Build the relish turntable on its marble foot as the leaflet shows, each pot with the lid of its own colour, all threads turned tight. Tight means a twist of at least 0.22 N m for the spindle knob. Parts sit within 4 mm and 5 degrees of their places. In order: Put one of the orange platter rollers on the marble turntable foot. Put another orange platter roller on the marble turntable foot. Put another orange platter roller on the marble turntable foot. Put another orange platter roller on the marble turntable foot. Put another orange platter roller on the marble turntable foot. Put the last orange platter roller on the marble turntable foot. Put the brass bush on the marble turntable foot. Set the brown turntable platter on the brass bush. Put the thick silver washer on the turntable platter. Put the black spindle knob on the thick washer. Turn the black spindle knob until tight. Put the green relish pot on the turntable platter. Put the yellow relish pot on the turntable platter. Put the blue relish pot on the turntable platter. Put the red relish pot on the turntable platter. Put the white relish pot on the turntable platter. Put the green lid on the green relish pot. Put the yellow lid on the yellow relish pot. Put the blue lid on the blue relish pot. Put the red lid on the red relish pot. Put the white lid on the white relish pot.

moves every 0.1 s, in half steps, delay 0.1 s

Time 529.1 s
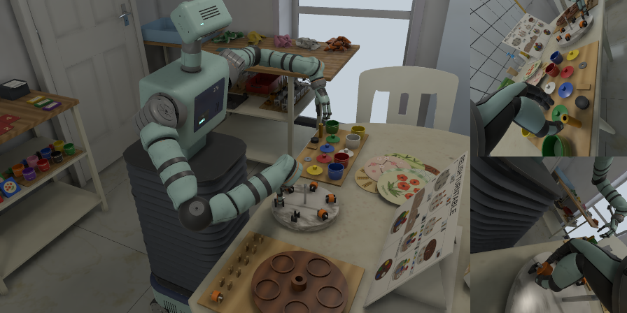C532 R523710511500600500500500600012t513522604i512555605m505537553e463673453 L579696626500600500461500592032t513482604i520438605m505438605e510647687

hold
R496506499
R496516499
R497514500
R497510500
hold
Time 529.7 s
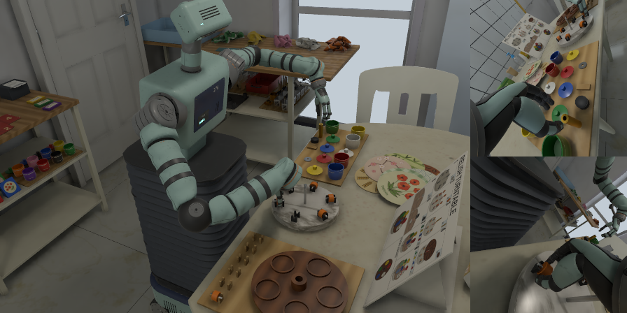C532 R523713511500600500500500600012t513522604i512555605m505537553e462674454 L578696626500600500461500592032t513482604i520438605m505438605e510647687

hold
R498498499
hold
Rt501508498i502491498m500500499
R498498499500502500500t500503499i500497499m500500499
R498498499500504500500t500499500i500501500m500500501
Rt500499500i500501500m500500501
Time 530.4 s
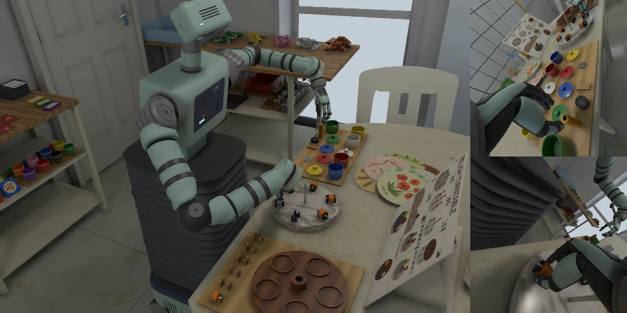C532 R523713511500600500500500600012t513522604i513555605m506537553e462675454 L578696626500600500461500592032t513482604i520438605m505438605e510647687

R497496500498502499500t500498500i500502500
R497486500t500498500i500502500
R497474498t500495500i500505500m500500501
R495456496m500499504
R493444490503502500500t500498500m500499506
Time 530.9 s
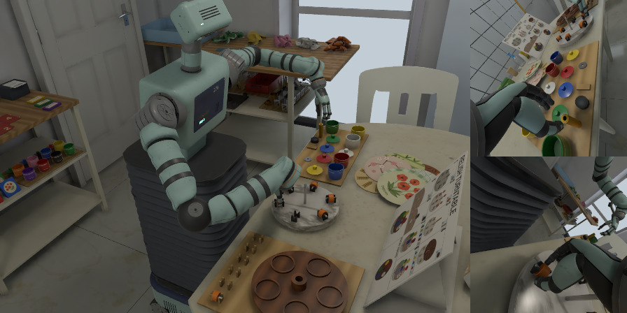C532 R523711511500600499502501600017t512518604i513559605m505537554e462673453 L579696626500600500461500592032t513482604i520438605m505438605e510647687

R480450466502506501500m500499506e477476473
R467462441500510500500i500501500m500500504
R455478422500514500500m500500503
R450492413500514500500
R448500412500514500500
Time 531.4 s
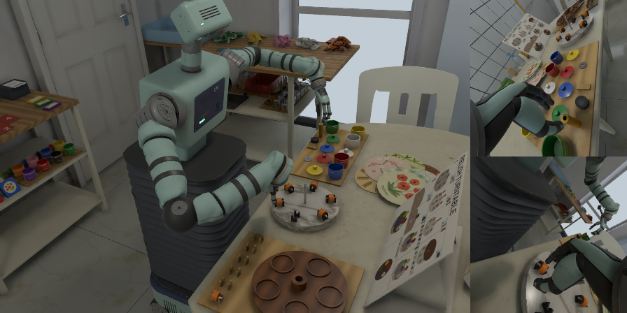C532 R516700499500600500510500600021t512516604i513563605m505536561e452666445 L579696626500600500461500592032t513482604i520438605m505438605e510647687

R450504413500514500500
R451504412499512502500
R451504412499512502500e427476491
R450504413500514500500e429478495
R448504412500514500500e435472497
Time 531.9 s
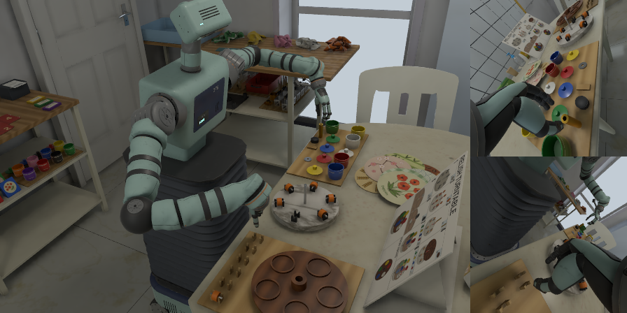C532 R503701475501600500523500597021t512516604i513563605m505536562e429659439 L578696626500600500461500592032t513482604i520438605m505438605e510647687

R449504410499514502500e444470499
R451504412499514502500
R450504413499514502500
R450504413499514502500
R450504413500514500500
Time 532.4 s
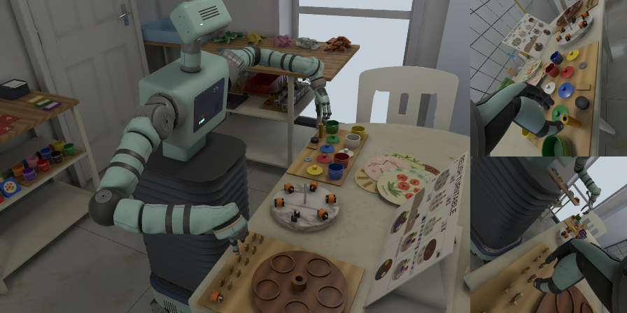C532 R489703450500600500536500593021t512516604i513563605m505536562e412651439 L578696626500600500461500592032t513482604i520438605m505438605e510647687

R451504414500514500500
R452510417497512500500
R457518424497512500500
R469524447499510502500
R483528473499506502500
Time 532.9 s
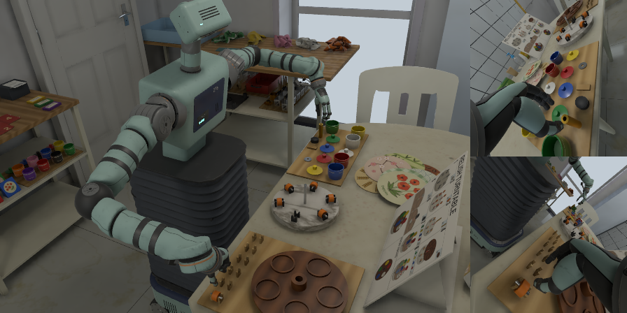C532 R476706427501600500547499588021t512516604i513563605m505536562e406648441 L578696626500600500461500592032t513482604i520438605m505438605e510647687

R494518491
R498504499
hold
hold
hold
R499498502500502500500
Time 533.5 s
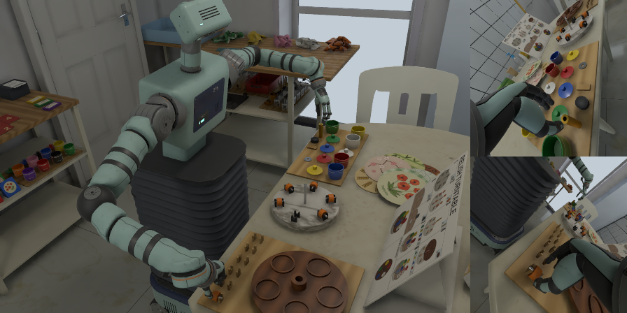C532 R474710423500600500550500587021t512516604i513563605m505536562e407650441 L578696626500600500461500592032t513482604i520438605m505438605e510647687

R500498503
hold
hold
R499496502
hold
R499500502
